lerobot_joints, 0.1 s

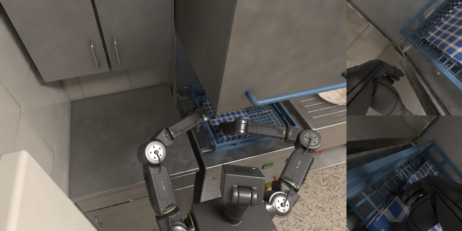R joints 117 54 -111 118 73 -62 59, 521 -179 94, 0 -1 -100, 98 18 0, 39, tips 13 13 105, 18 66 105, 3 65 105, -10 66 102, -23 68 92. L joints 127 10 -111 84 93 -69 73, 567 -30 191, 0 0 -100, -100 0 0, 81, tips 13 10 103, 18 -89 104, 3 -90 105, -11 -90 102, -24 -88 86. Torso joints 562. Camera -178 266 1188, 63 -15 -76, -25 -97 -1
{"right_j1.pos": 117.4, "right_j2.pos": 54.1, "right_j3.pos": -111.2, "right_j4.pos": 117.6, "right_j5.pos": 72.8, "right_j6.pos": -62.3, "right_j7.pos": 59.1, "right_grip.pos": 49, "right_thumb_x.pos": 12.5, "right_thumb_y.pos": 13.5, "right_thumb_z.pos": 104.6, "right_index_x.pos": 17.6, "right_index_y.pos": 65.7, "right_index_z.pos": 105.2, "right_middle_x.pos": 3.4, "right_middle_y.pos": 65.0, "right_middle_z.pos": 104.8, "right_ring_x.pos": -10.4, "right_ring_y.pos": 66.1, "right_ring_z.pos": 102.3, "right_little_x.pos": -23.1, "right_little_y.pos": 67.6, "right_little_z.pos": 91.9, "left_j1.pos": 127.2, "left_j2.pos": 9.9, "left_j3.pos": -111.1, "left_j4.pos": 83.6, "left_j5.pos": 92.6, "left_j6.pos": -69.2, "left_j7.pos": 73.3, "left_grip.pos": 100, "left_thumb_x.pos": 12.7, "left_thumb_y.pos": 10.3, "left_thumb_z.pos": 103.3, "left_index_x.pos": 17.7, "left_index_y.pos": -89.0, "left_index_z.pos": 104.2, "left_middle_x.pos": 3.3, "left_middle_y.pos": -89.6, "left_middle_z.pos": 105.2, "left_ring_x.pos": -10.5, "left_ring_y.pos": -90.1, "left_ring_z.pos": 102.1, "left_little_x.pos": -23.7, "left_little_y.pos": -87.9, "left_little_z.pos": 85.7, "t1.pos": 562.1}

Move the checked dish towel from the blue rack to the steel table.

{"right_j1.pos": 117.1, "right_j2.pos": 54.1, "right_j3.pos": -111.3, "right_j4.pos": 117.6, "right_j5.pos": 72.4, "right_j6.pos": -62.1, "right_j7.pos": 59.3, "right_grip.pos": 50, "right_thumb_x.pos": 13.1, "right_thumb_y.pos": 13.2, "right_thumb_z.pos": 104.6, "right_index_x.pos": 17.6, "right_index_y.pos": 65.9, "right_index_z.pos": 105.2, "right_middle_x.pos": 3.4, "right_middle_y.pos": 64.7, "right_middle_z.pos": 104.8, "right_ring_x.pos": -10.5, "right_ring_y.pos": 66.2, "right_ring_z.pos": 102.3, "right_little_x.pos": -23.2, "right_little_y.pos": 67.4, "right_little_z.pos": 92.0, "left_j1.pos": 127.2, "left_j2.pos": 9.8, "left_j3.pos": -111.1, "left_j4.pos": 83.6, "left_j5.pos": 92.6, "left_j6.pos": -69.2, "left_j7.pos": 73.3, "left_grip.pos": 100, "left_thumb_x.pos": 12.7, "left_thumb_y.pos": 10.3, "left_thumb_z.pos": 103.3, "left_index_x.pos": 17.7, "left_index_y.pos": -89.1, "left_index_z.pos": 104.3, "left_middle_x.pos": 3.3, "left_middle_y.pos": -89.6, "left_middle_z.pos": 105.2, "left_ring_x.pos": -10.5, "left_ring_y.pos": -90.1, "left_ring_z.pos": 102.1, "left_little_x.pos": -23.7, "left_little_y.pos": -87.9, "left_little_z.pos": 85.7, "t1.pos": 562.1}
